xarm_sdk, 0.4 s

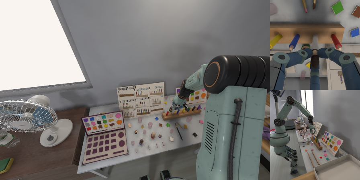R 441 -226 118, 8 0 -100, 50 87 4, 12, tips 0 -14 146, 12 7 146, -12 7 146. Base. Camera 55 194 730, 73 -15 -67, -20 -98 0
arm.set_servo_cartesian([441.4, -226.4, 118.0, 177.8, 4.3, 149.9])
arm.set_gripper_position(69)
arm.move_thumb(0.0, -13.6, 145.6)
arm.move_index(11.5, 7.3, 145.7)
arm.move_middle(-12.3, 6.7, 145.8)
base.move(0.0, 0.0, 0.0)

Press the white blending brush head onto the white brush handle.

arm.set_servo_cartesian([440.7, -226.3, 105.7, 177.8, 4.2, 149.9])
arm.set_gripper_position(2)
arm.move_thumb(0.0, 6.0, 134.8)
arm.move_index(-12.0, -8.1, 128.3)
arm.move_middle(11.6, -7.7, 129.0)
